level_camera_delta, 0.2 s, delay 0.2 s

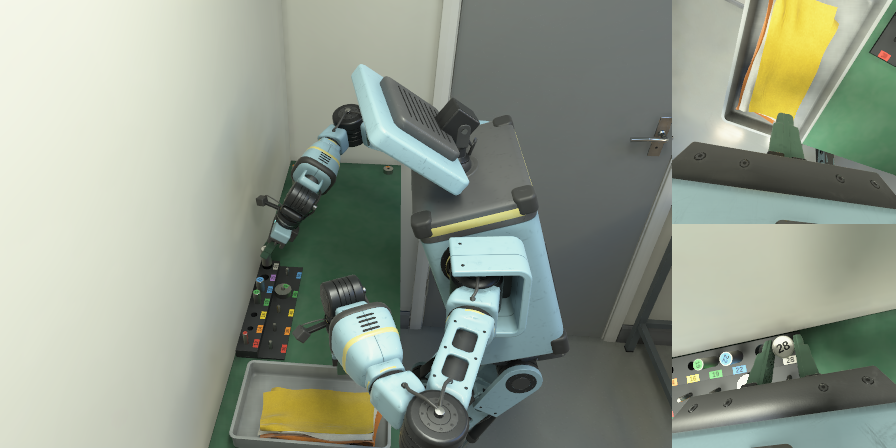R -198 1064 1283, -50 87 4, 9 0 100, 27. L 9 996 815, 0 100 0, -8 0 100, 0. Base. Camera 1148, 0 60 80, 100 0 0

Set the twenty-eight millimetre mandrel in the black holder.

R500501500500500499473 L500500500 B500500500
